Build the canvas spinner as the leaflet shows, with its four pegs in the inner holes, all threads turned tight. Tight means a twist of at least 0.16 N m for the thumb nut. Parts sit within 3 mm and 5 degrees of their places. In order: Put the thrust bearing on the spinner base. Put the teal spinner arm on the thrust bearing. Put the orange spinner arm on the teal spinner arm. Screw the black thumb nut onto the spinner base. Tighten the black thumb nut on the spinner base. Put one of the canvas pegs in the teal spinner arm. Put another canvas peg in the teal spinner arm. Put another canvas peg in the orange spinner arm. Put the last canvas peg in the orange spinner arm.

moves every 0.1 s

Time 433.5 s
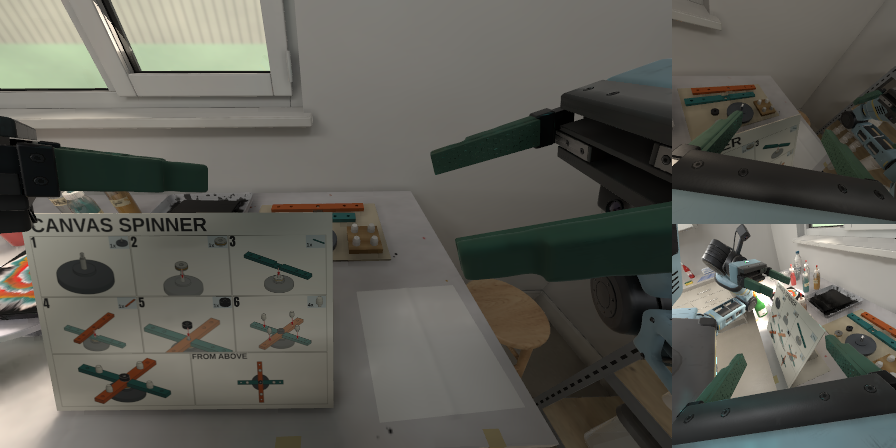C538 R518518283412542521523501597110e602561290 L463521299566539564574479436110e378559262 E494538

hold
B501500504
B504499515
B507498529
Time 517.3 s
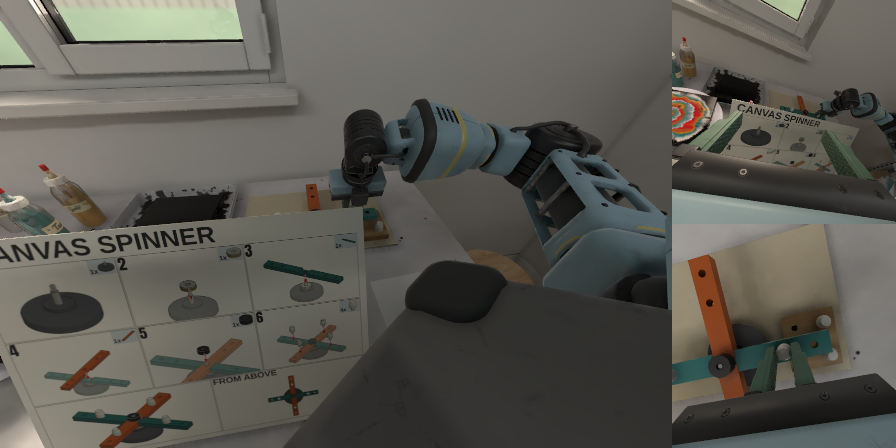C543 R510587359496595531599499515027e589542337 L427518263513539591598479495110e383557182 E457543

hold
hold
hold
R500493500
R500481500
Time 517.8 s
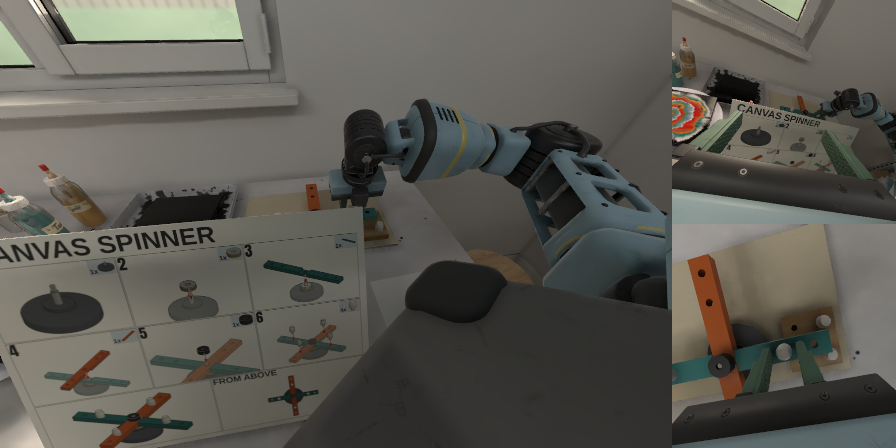C543 R510586359496595531599499515034e589542337 L427518263513539591598479495110e383557182 E457543

R504475502496500499500
R510477505489500498500
R519490511485500498500
R529510519484500498500
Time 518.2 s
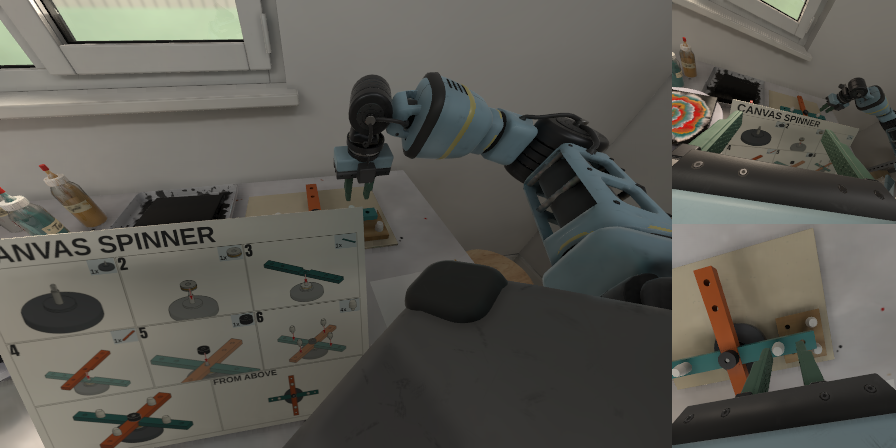C543 R514578362498598518599499515034e590540337 L427518263513539591598479495110e383557182 E457543

R532520521486500498500
R527519517489500499500
R517512511493500499500
R507505505
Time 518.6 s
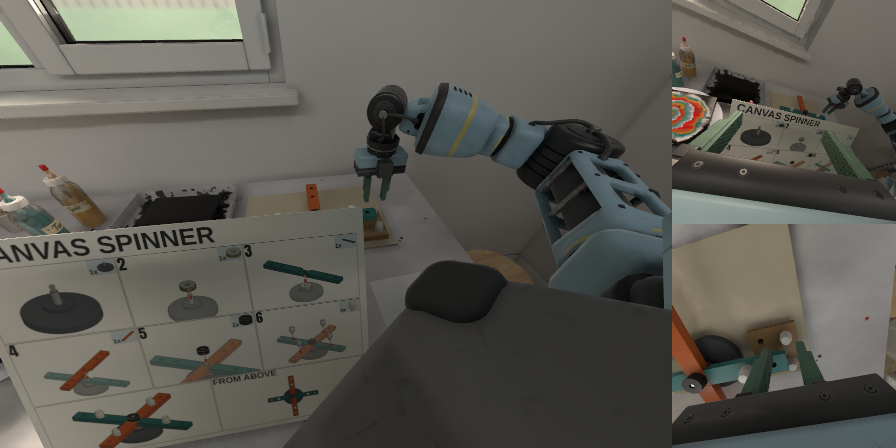C543 R526585369500600500599500515034e594542334 L427518262513539591598479495110e383557182 E457543

hold
hold
R499518500e502500499
R500534499
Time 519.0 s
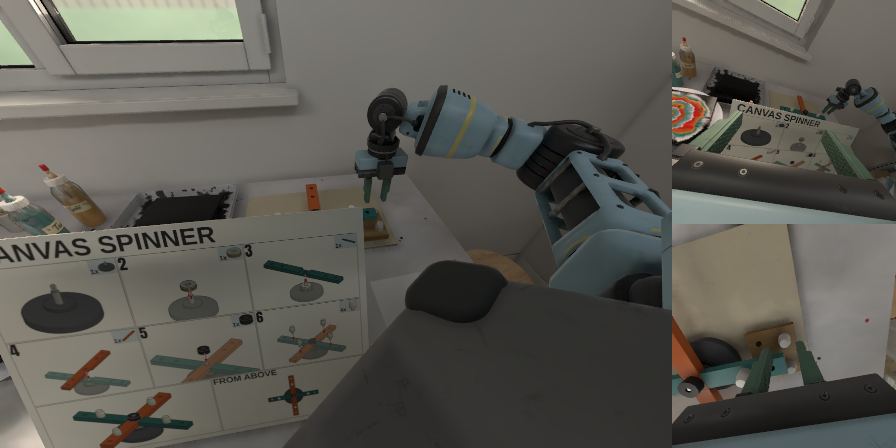C543 R526589369500600500599500515034e595542335 L427519263513539591598479495110e383557182 E457543

R500531499
R500519500
R500509500
hold
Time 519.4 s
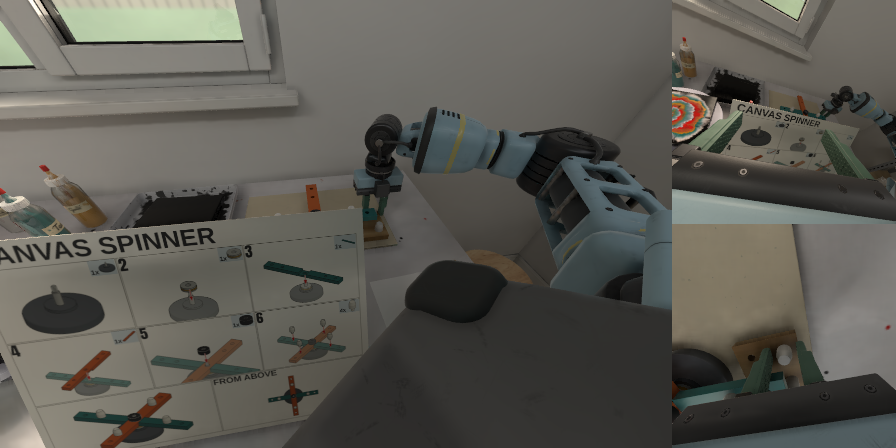C543 R526599369500600500599500515034e595544334 L427519263513539591598479495110e383558181 E457543

hold
R500500500500501500467
hold
hold
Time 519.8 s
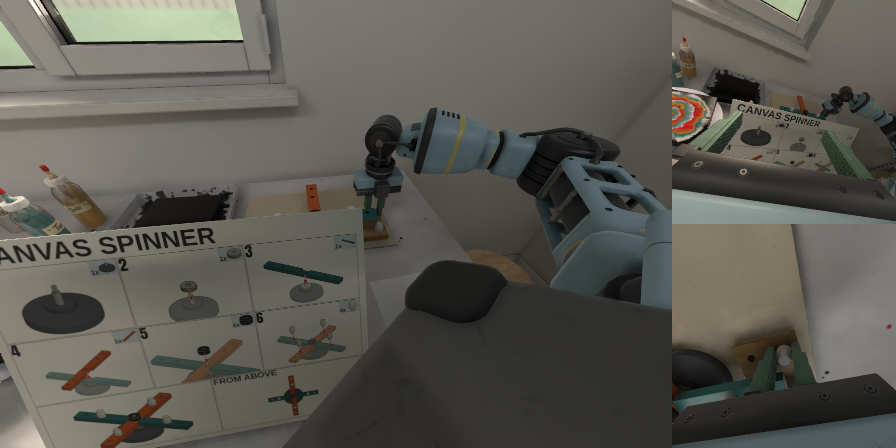C543 R526599369500600500599500514020e595544334 L427519263513539591598479495110e383558181 E457543

hold
hold
hold
R500493500
R500487500
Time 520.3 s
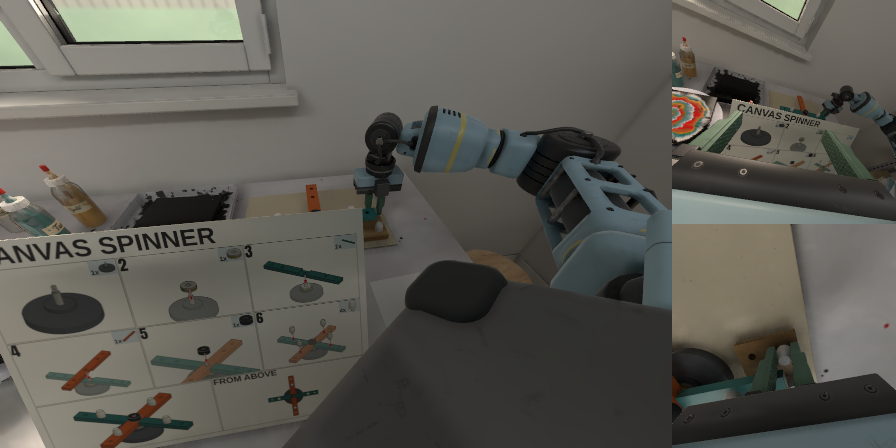C543 R526597369500600500599500514020e595544334 L427519263513539591598479495110e383558181 E457543

R500485502
R497485504
R485484505
R471484505
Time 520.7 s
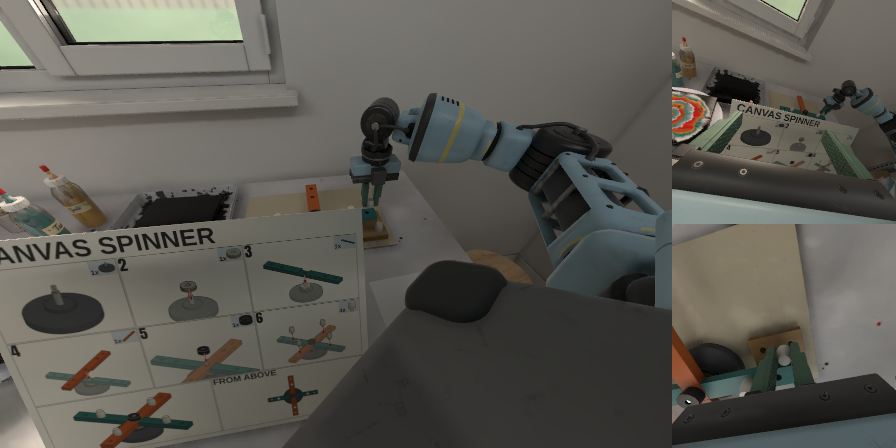C543 R521590371500600500599500514020e592543336 L427519263513539591598479495110e383558181 E457543

R461488506
R456492506
R455495506e457496512
R454495507e457494509
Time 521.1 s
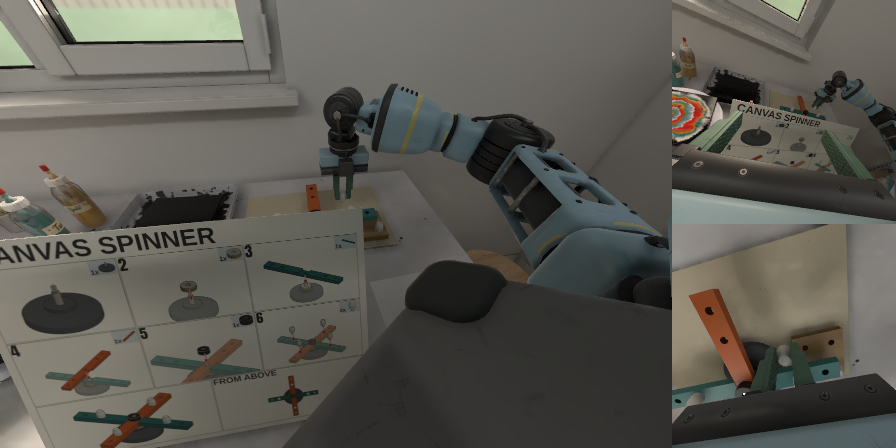C543 R502586374501600500599499514020e575542342 L427519263513539591598479495110e383557181 E457543

R455494507
R458495506
R468496504
R478497503
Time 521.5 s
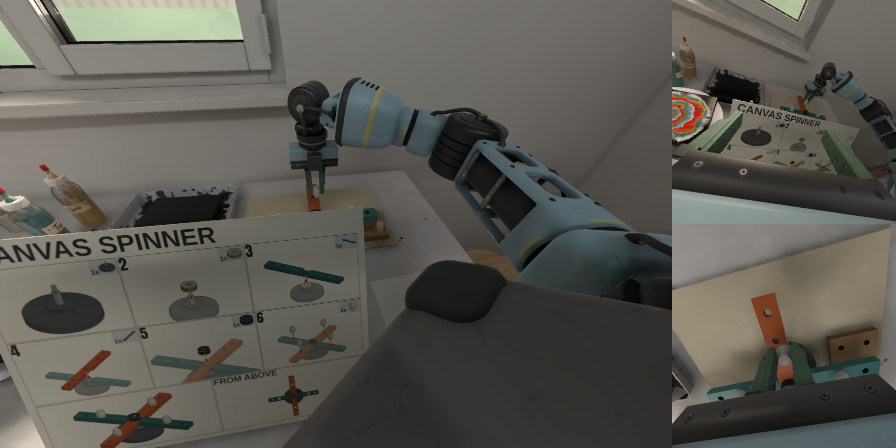C543 R486584376501600500599499514020e557540344 L427519263513539591598479495110e383557182 E457543

R489499502
hold
R500500500
hold
hold
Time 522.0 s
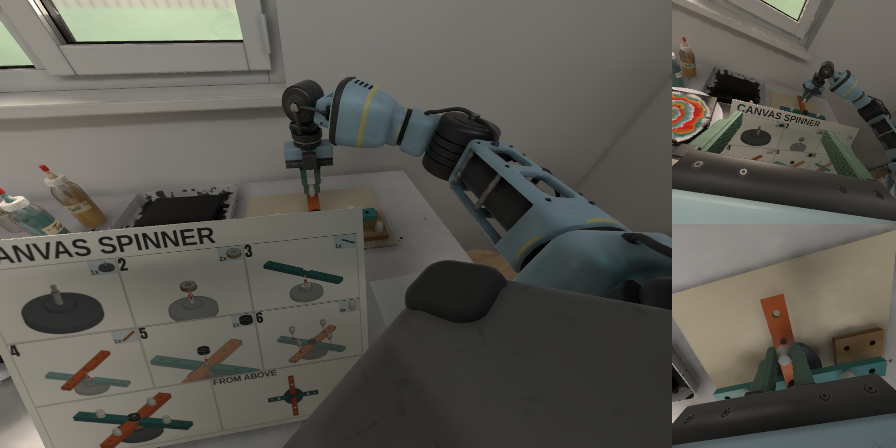C543 R484584376500600500599500514020e554540344 L427519263513539591598479495110e383557182 E457543

R500500504500499500509
R500501507
R500502505500500500500
R500503502500501500509
